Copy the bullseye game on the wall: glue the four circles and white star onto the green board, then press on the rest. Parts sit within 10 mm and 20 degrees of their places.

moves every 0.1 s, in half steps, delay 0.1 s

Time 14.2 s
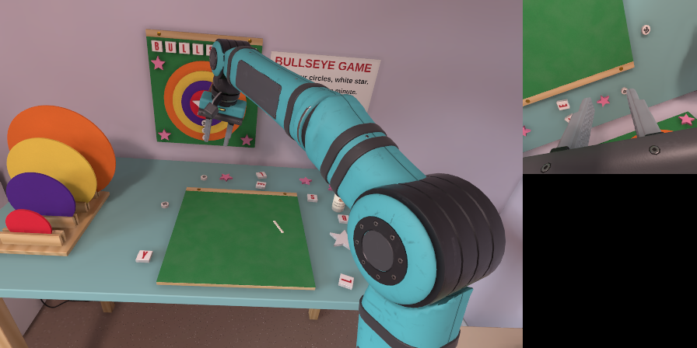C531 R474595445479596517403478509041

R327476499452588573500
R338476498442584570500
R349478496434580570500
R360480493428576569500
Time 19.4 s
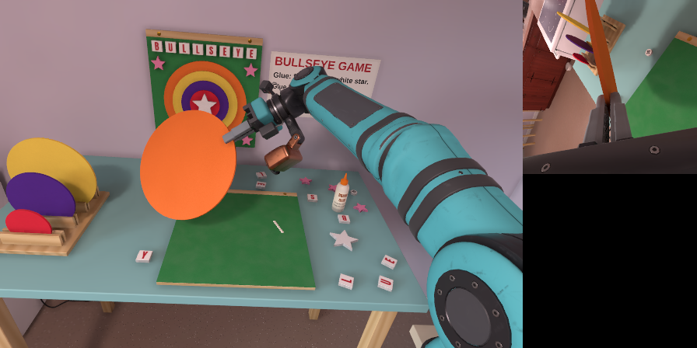C531 R489584421419559497543563565004

R644572442417552496500
R623584452427546497500
R585580465449532498500
R549566477469518499500
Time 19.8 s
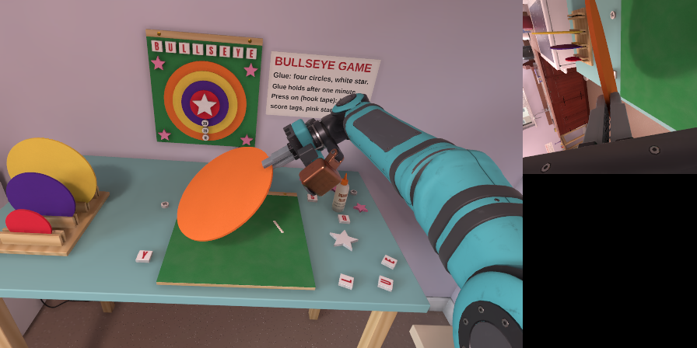C531 R512596412419558494557581516004

R521542489
hold
hold
hold
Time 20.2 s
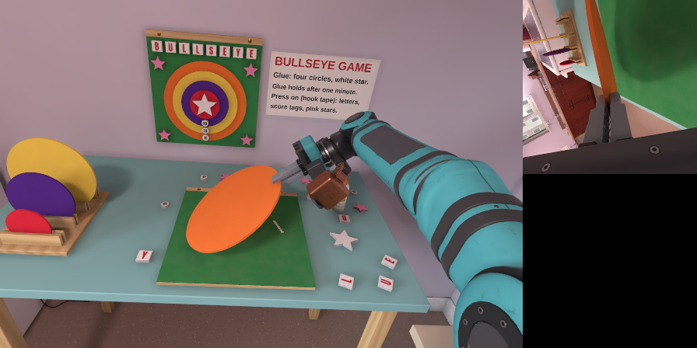C531 R517603411419558492558582506004

hold
R498508500500500502500
R498518500
R498524500
R500524498
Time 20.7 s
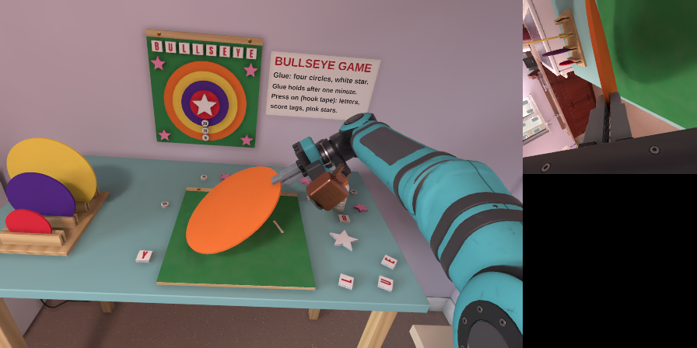C531 R517604411419558492557582506004

R500518498
R500514498
hold
R500504498500502500532
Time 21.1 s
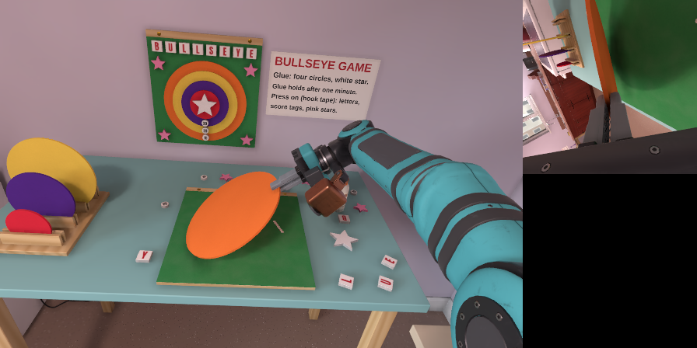C531 R517608411418557492557582506004

R500500498
hold
R500498498500500500500
hold
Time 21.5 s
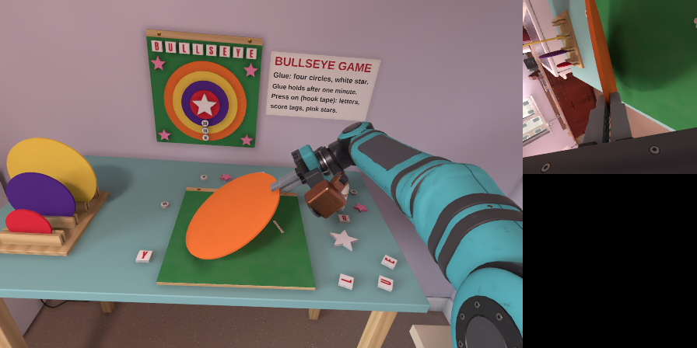C531 R517609411418557493557582505004

hold
hold
hold
R500500498
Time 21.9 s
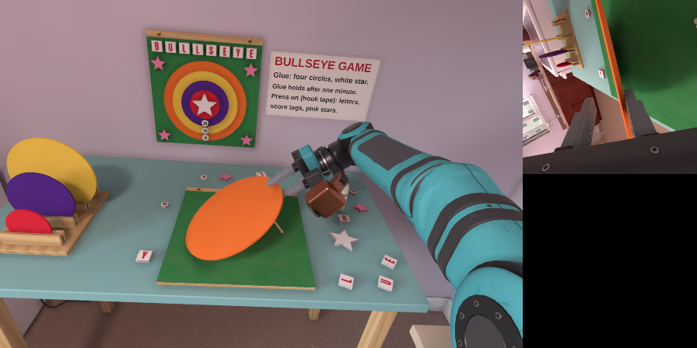C531 R517609411418557493557582505036

R504506499
R511516498
R518532500
R525546500
R529560501
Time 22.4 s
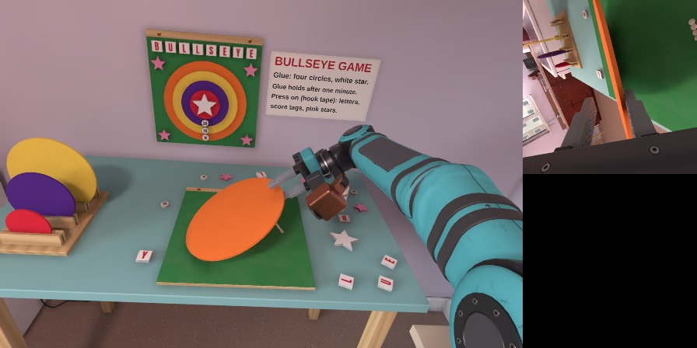C531 R518611411418557493557582505036

R533570502
R531576501
R527580500
R523578499
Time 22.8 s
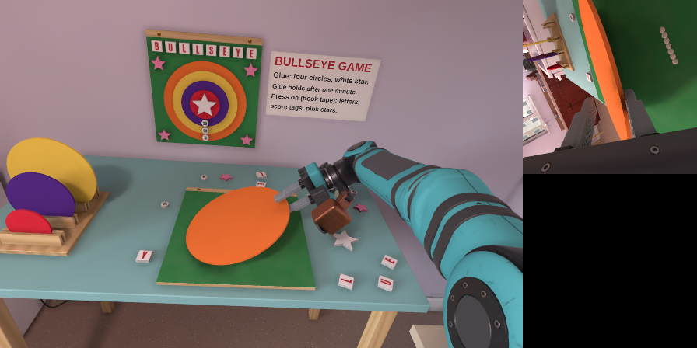C531 R523622412418557493557582505036

R517574498
R513562499
R509548498
R504532499
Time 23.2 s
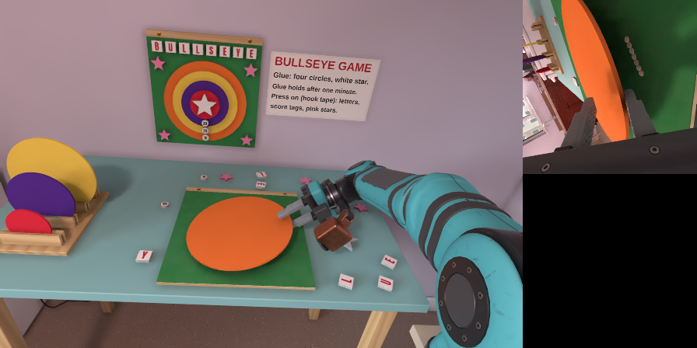C531 R526635412418557493557582505036

R504522499
R510514500
R520506501
R533500502
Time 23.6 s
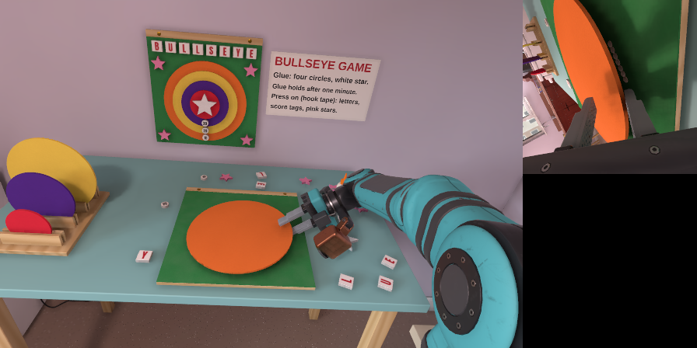C531 R527640412418557493557582505036

R539498501
R539498501
R537498501
R525498500
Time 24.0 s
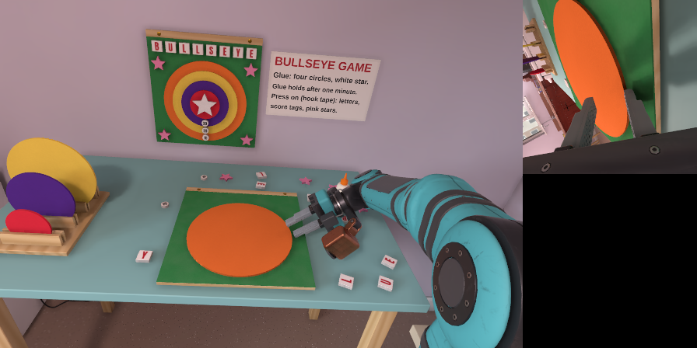C531 R533640412418557493557582505036

hold
hold
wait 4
R500496500
hold
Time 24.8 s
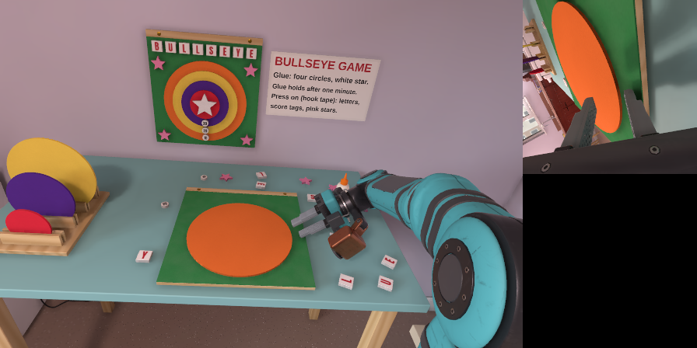C531 R536640413418557493557582505036

hold
hold
R504484499
R515468499504500501532
R540446504518496500500
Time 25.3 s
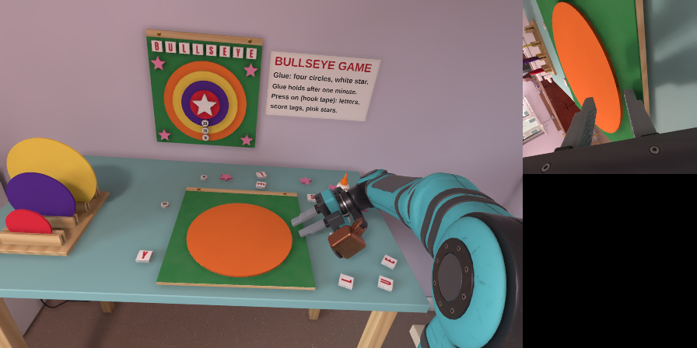C531 R536640413418557493557582505036

R567434510537492501500
R603434523564484499500
R631440536587480496500
R644444560601476490500
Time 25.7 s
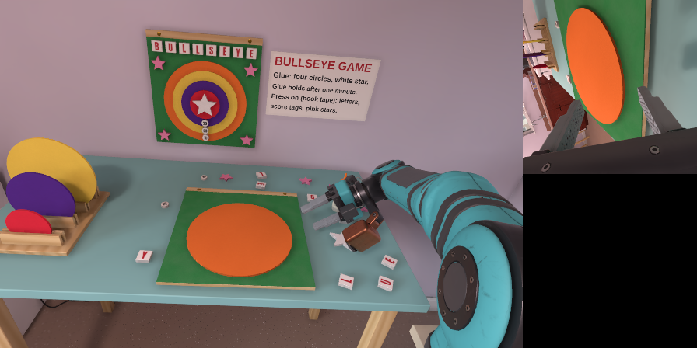C531 R545631415418558499556580521068

R641446580607474483500
R634456602607476475500
R623472614604476472500
R598492614590480470500
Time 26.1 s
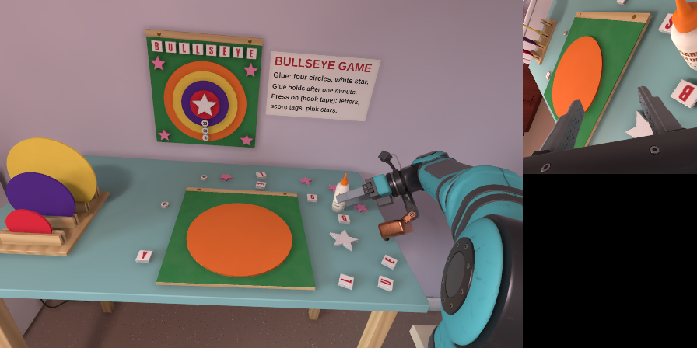C531 R568622426421557521554549569068

R566508602571484472500
R526518578546492480500
R499522553528496488500
R487516528
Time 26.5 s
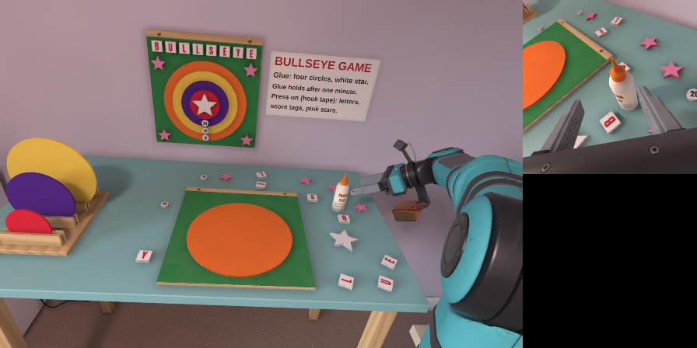C531 R581622444426556538550506587068

hold
hold
hold
hold
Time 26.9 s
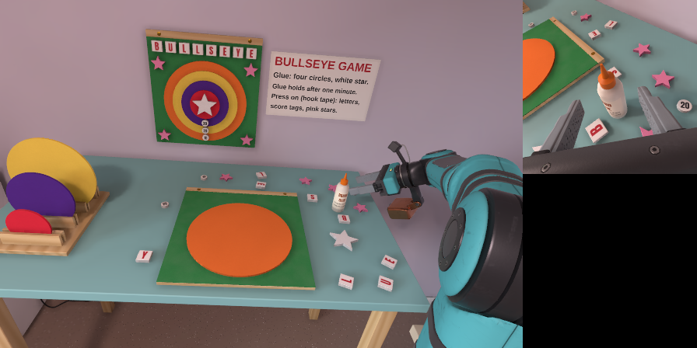C531 R580624447427555541549500587068

R484512506
R470524513500502498500
R458534519
R458530519
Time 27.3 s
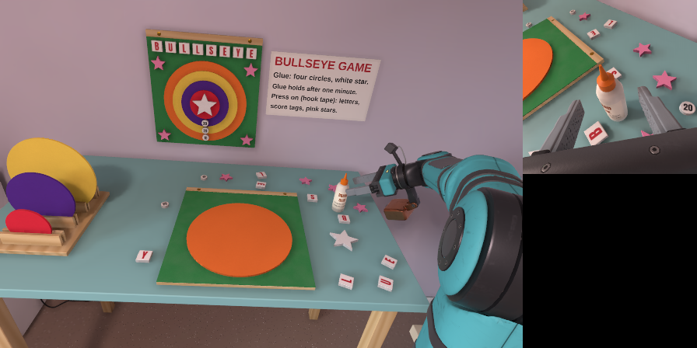C531 R577627449428555541550500587068

R472520512500500500500
hold
hold
R498498500
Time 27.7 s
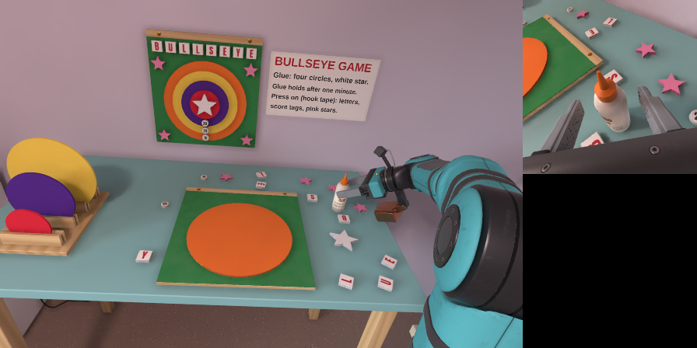C531 R573630451428555541550500587068

R498498500500500500460
R498498500500500500460
R499498498500500500460
R499496498500500500460
hold
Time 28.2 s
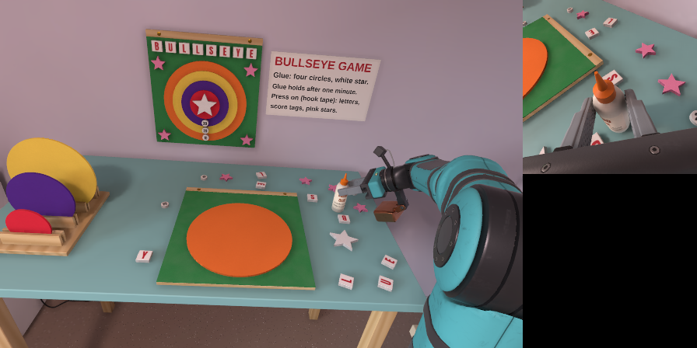C531 R573631451428555541550500587037

hold
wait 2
R500484498
R497470495500498498500
R485460484495492486500
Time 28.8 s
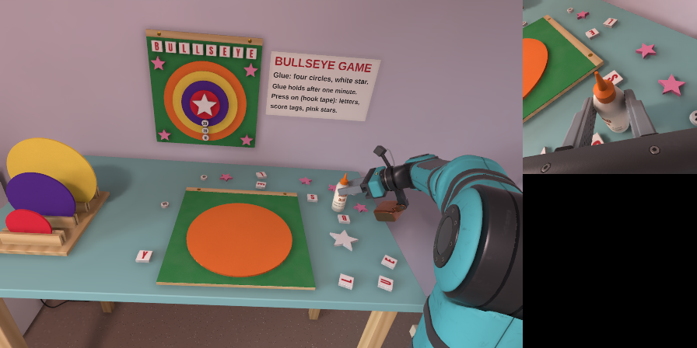C531 R573630451428555541550500587036

R467464467489482470500
R441476445482468446500
R425488426479456425500
R417496418484450412500
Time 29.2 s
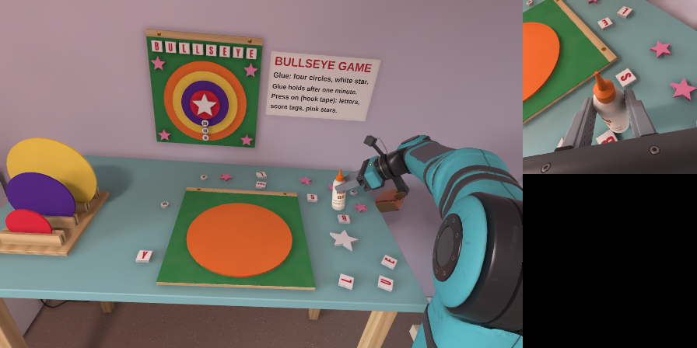C531 R567625445436571529539498592036

R417502416490446407500
R420506421500446407500
R423508426507444411500
R426508433516444415500
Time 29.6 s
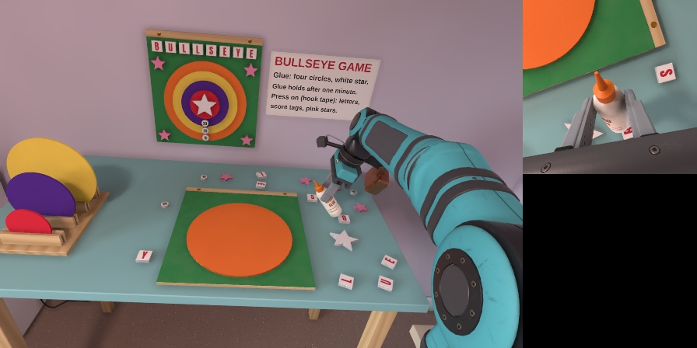C531 R553626432475596511507490599036

R427506437523442421500
R426504441528440427500
R425504443533438432500
R421504444537436433500
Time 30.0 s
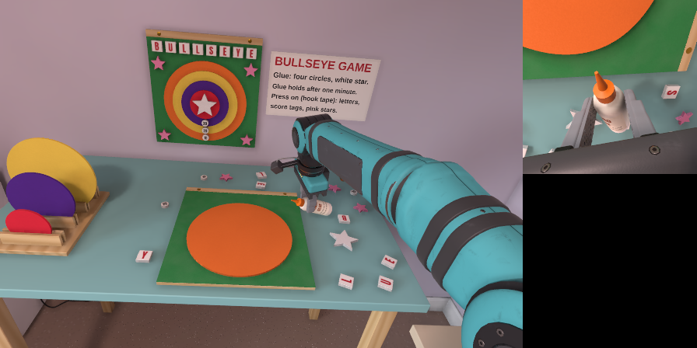C531 R541627422515596522468484593036

R417504445542432436500
R410504445546428437500
R404504446551422442500
R399506442552416445500
